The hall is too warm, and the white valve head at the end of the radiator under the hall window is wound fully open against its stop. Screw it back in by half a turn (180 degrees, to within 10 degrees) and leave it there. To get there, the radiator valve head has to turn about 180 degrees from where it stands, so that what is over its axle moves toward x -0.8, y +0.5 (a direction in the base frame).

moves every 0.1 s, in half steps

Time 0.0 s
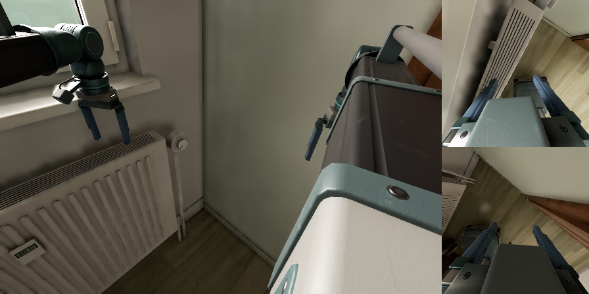C537 R575584349500600500599500483080e561521327 L427584361500600500599500483080e423521337

R499496498 L499496498
R484496503501502504500 L502496493
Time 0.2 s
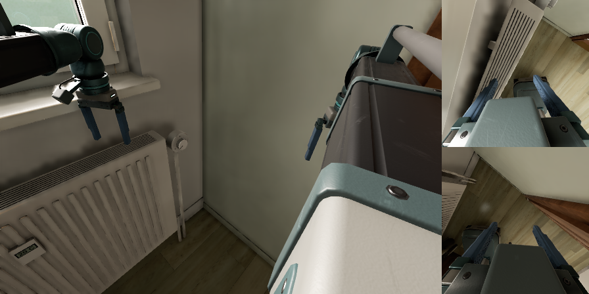C537 R575584349500600500599500483080e561521328 L427584361500600499599500483080e423521337

R461496508505504511500 L509496483
R432494517508508520500 L521496466
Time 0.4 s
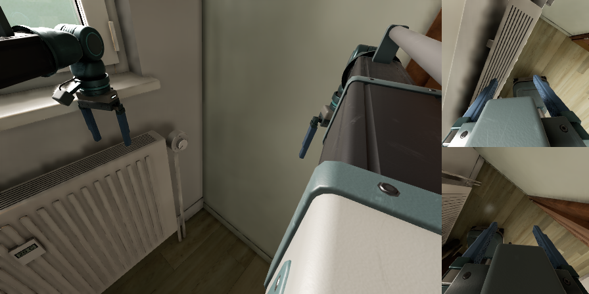C537 R571584350497600502598504482080e560521327 L428584360500600499599500483080e424521336

R407490524511510528500 L532496448
R394484528512512532500 L539496436
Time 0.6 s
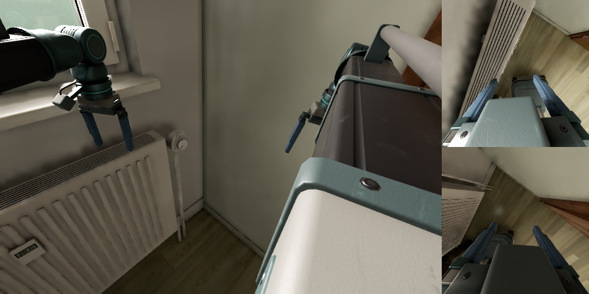C537 R558583354484598507596518477080e557521327 L433584353500600500599500483080e427521331

R392478529512512534500 L542496431
R394474530512512534500 L542496433
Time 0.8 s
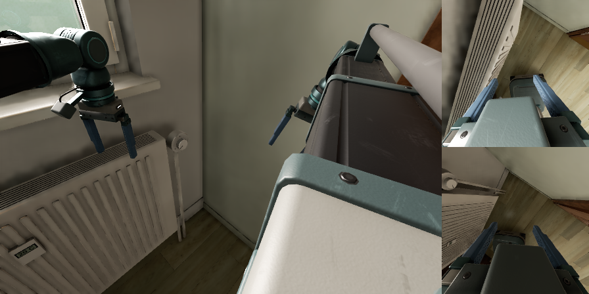C537 R546581358472595513592531474080e553521327 L437584345500600500599500483080e430521323

R397470534512512534500 L543498435
R400464535512514534500 L538498438
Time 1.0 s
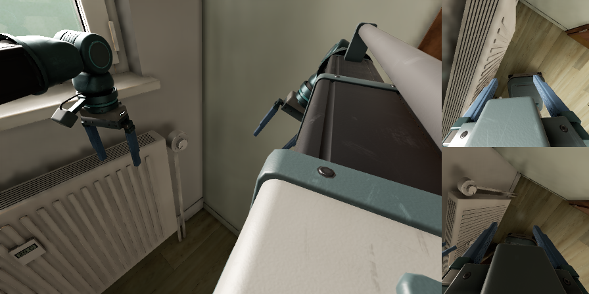C537 R535578362461590519586543471080e549521327 L442584339500600500599500483080e434521317

R402460534514514533500 L533498444
R406454533514512533500 L526498456
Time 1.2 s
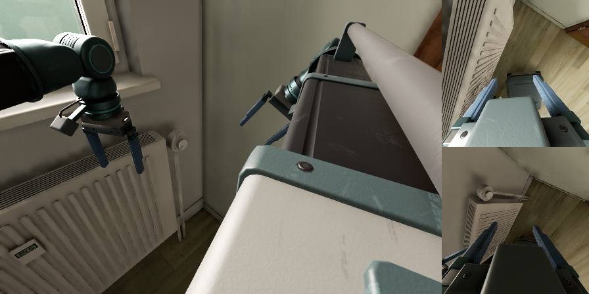C537 R525574365452584526578555469080e545521327 L445584333500600500599500483080e437521311

R410450534512512534500 L517498472
R413448537512512534500 L509498487
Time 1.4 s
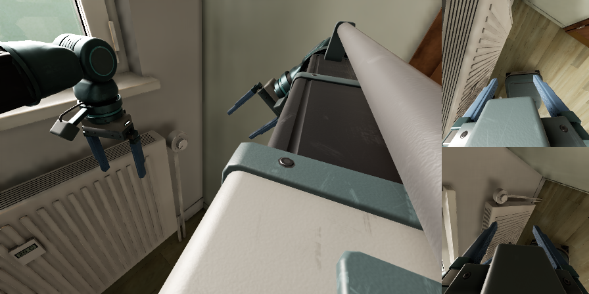C537 R515569370443576532569565469080e541521327 L447584331500600500599500483080e438521308

R417444536512512534500 L503498495
R423440534514514533500
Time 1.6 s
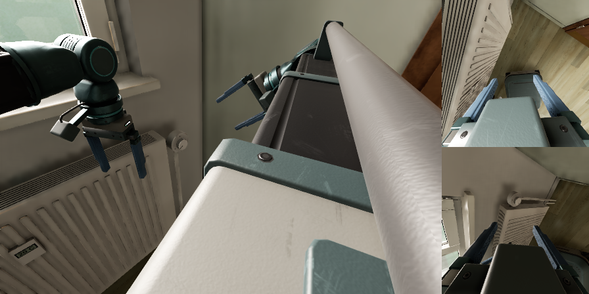C537 R506563374435566538559575469080e538521327 L447584330500600500599500483080e439521307

R426436533514514533500
R430432532512512534500
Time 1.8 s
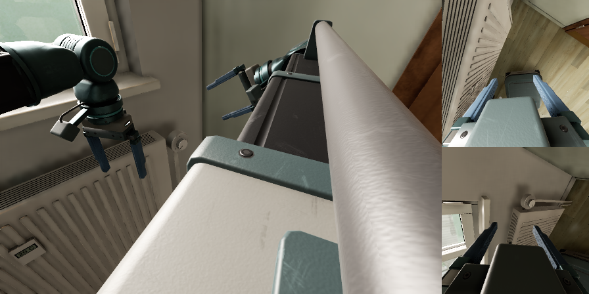C537 R498556378430556545547583470080e534521326 L447584330500600500599500483080e439521307

R435430533512512534500
R440428531514512533500
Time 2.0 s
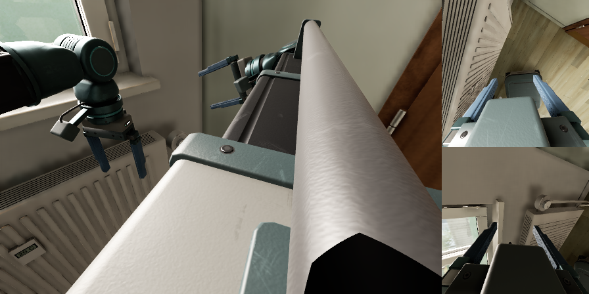C537 R491549381426544550535590472080e530521326 L447584330500600499599500483080e439521307

R446426529514512533500
R450426528512514534500
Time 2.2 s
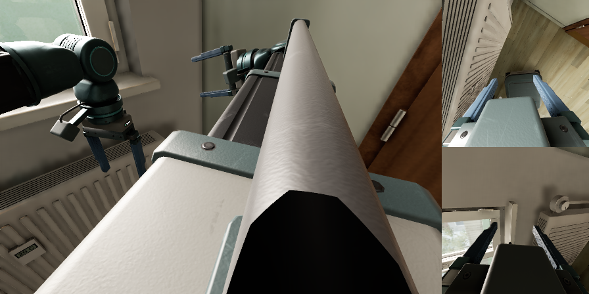C537 R485542385423532556522594476080e526521326 L447584330500600499599500483080e439521307

R456424528512514534500
R461422524514512533500
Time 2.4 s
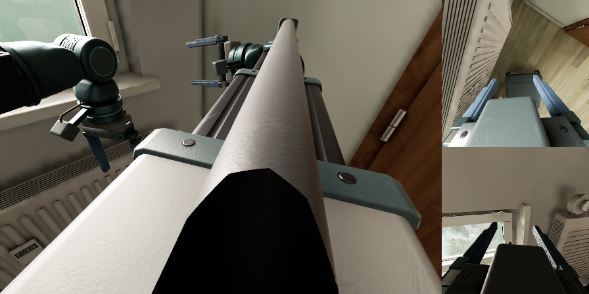C537 R481534388423520561509597479080e522521326 L447584330500600499599500483080e439521307

R467422523514512533500
R474434518511510528500
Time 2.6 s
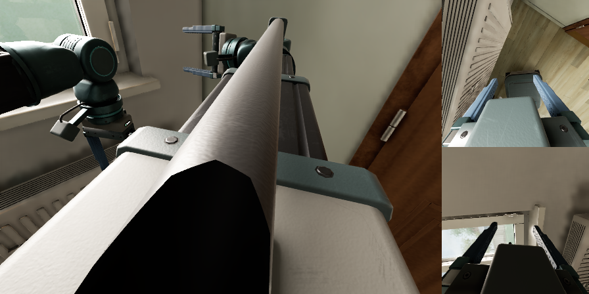C537 R478528390424510564499599483080e519521326 L447584330500600499599500483080e439521307

R483452512508508520500
R491470505505506511500
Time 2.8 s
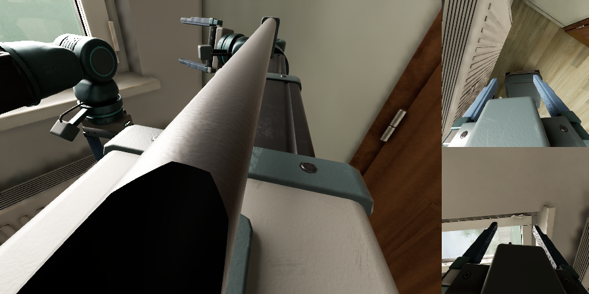C537 R476523392425502566491599486080e517521326 L447584330500600499599500483080e439521307

R496484501504502505500
hold
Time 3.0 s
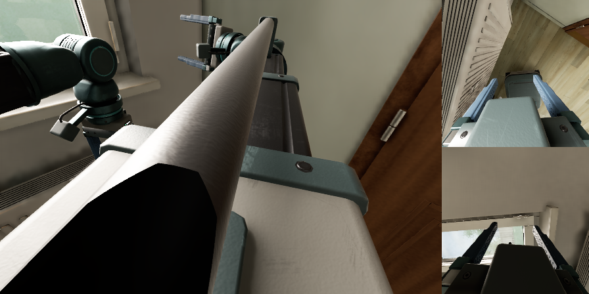C537 R476522392426500567488598487080e516521325 L447584330500600499599500483080e439521307

R499496498
R499498496500500500500
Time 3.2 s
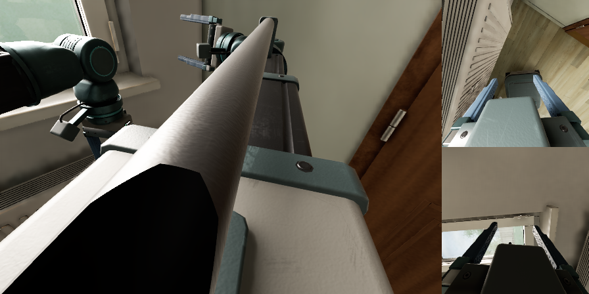C537 R476522392426500567488598487080e516521326 L447584330500600499599500483080e439521307

hold
hold
L499498496
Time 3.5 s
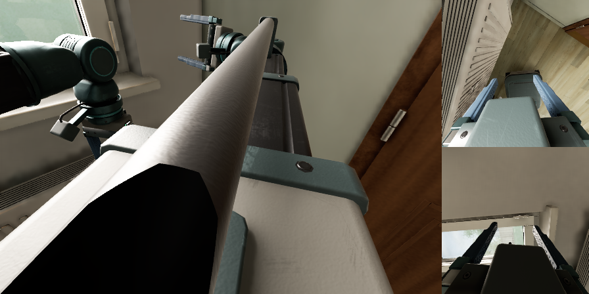C537 R476522392426500567488598487080e516521325 L447584330500600499599500483080e439521307

hold
R499496498
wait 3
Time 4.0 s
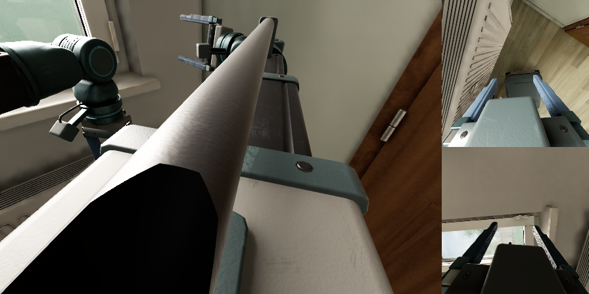C537 R476522392426500567488598487080e516521325 L447584330500600499599500483080e438521307

R499502498 L499502498
R499508498e500512500 L499508498e500512500
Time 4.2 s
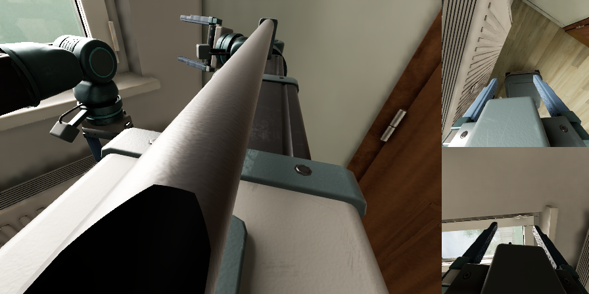C537 R476522392426500567488598487080e516522325 L447585330500600499599500483080e438522307

R499516498e500520500 L499516498e500520500
R499524498e500528500 L499524498e500528500
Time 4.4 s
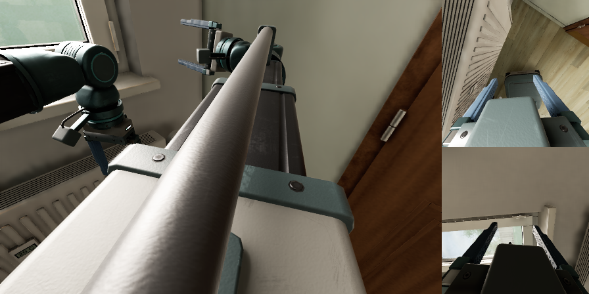C537 R476525392426500567488598487080e516524326 L447587330500600499599500483080e438524307

R499532498e500536500 L499532498e500536500
R499538498e500540500 L500540500e500540500
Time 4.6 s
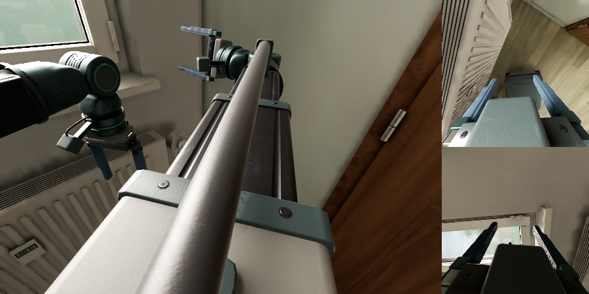C537 R476529392426500567488598487080e516527326 L447591330500600499599500483080e438527307

R499544498e500544500 L500546500e500544500
R499550498e500544500 L499552498e500544500
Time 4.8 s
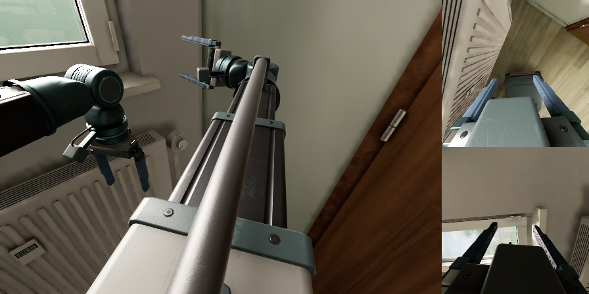C537 R476534392426500567489598487080e516532326 L447596330500600499599500483080e439532307

R499554498e500544500 L499554498e499544498
R499550498e500544500 L499554498e500544500
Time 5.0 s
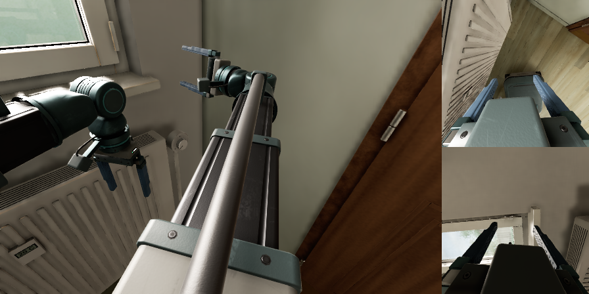C537 R476540392426502567490598486080e516537326 L447601330500600499599500483080e439537307

R499544498e500544500 L499554498e500544500
R499546498e500544500 L499554498e500544500
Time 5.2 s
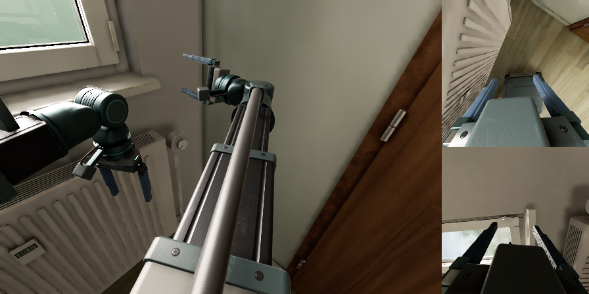C537 R476545392426501567489598486080e516542326 L447606330500600499599500483080e439542307

R498546499e500544500 L499554498e500544500
R498544499e500544500 L499554498e500544500
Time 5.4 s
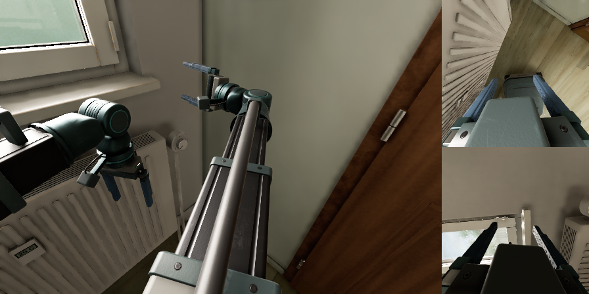C537 R476550392426502567489598486080e516547326 L447611330500600499599500483080e438547307

R499544498e500544500 L499554498e500544500
R499546498e500544500 L500554500e500544500
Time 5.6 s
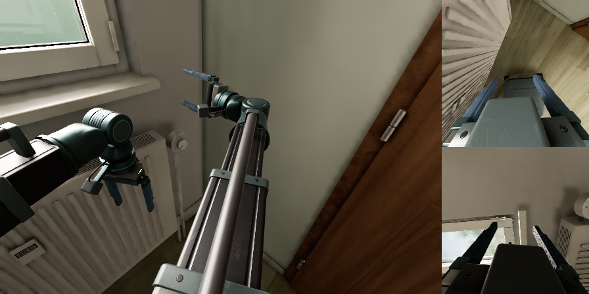C537 R476555392426502567489598486080e516552326 L447616330500600499599500483080e438552307

R499546498e500544500 L500554500e500544500
R499546498e500544500 L499554498e498544501
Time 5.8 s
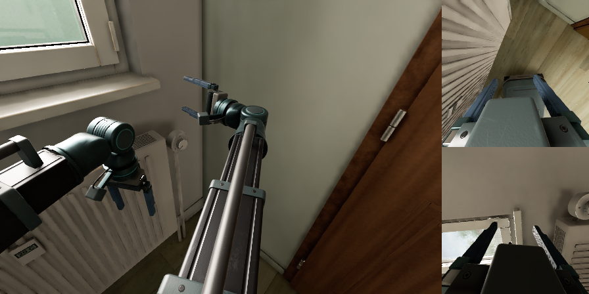C537 R476560392426502567489598486080e516557326 L447621330500600499599500483080e439557307

R499546498e500544500 L499554498e498544499
R499546498e500544500 L499554498e500544500
